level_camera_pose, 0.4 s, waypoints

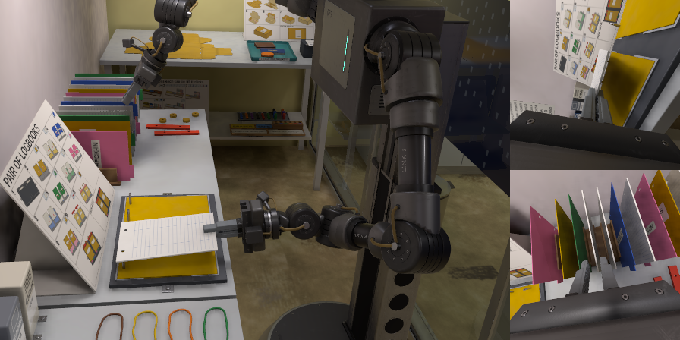R -338 572 1531, -57 82 -7, -12 0 99, 20. L -68 691 1044, -99 9 -13, 9 100 2, 2. Base. Camera 1616, 2 46 89, 100 -5 0
R415643633443582493488500599020 L483673511401509487509600502002 B500500500

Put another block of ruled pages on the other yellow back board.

R412648632 L483674512401508486508600501000
